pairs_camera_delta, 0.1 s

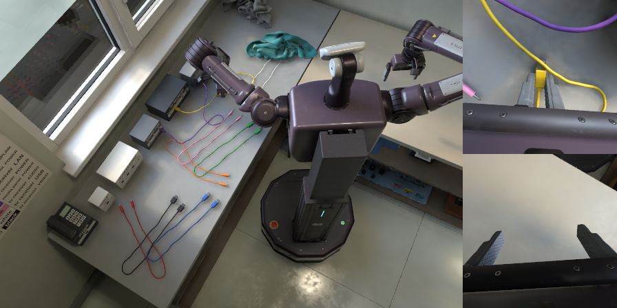R 690 -316 1557, 8 43 90, -100 4 7, 110. L -42 -296 1859, 9 42 90, -13 -89 43, 14. Base. Camera 1561, -8 -42 -90

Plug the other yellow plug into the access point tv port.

R: position x=+0 y=+0 z=+0 rotation rx=+0.1 ry=+0.0 rz=+0.0 | L: position x=-1 y=-5 z=-10 rotation rx=+0.1 ry=+0.0 rz=+0.0 grip=-14 | base forward=+0 left=+0 turn_left=+0.0
